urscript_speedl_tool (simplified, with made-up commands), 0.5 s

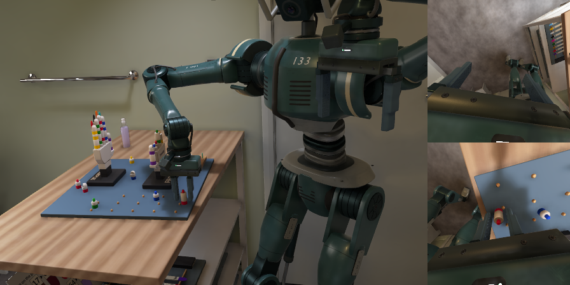R -124 516 1064, 0 100 0, -99 0 17, 31. L 215 179 627, 0 100 0, -58 0 81, 110. Base. Camera 552, -2 32 95, 100 7 0

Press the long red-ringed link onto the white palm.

right: speedl(in_tool([0.000, 0.000, -0.008, 0.00, 0.00, 0.00]), a=5)
right: rq_move(255)
left: speedl(in_tool([0.000, 0.000, 0.000, 0.00, 0.00, 0.00]), a=5)
left: rq_move(0)
set_base([0.000, 0.000, 0.000])
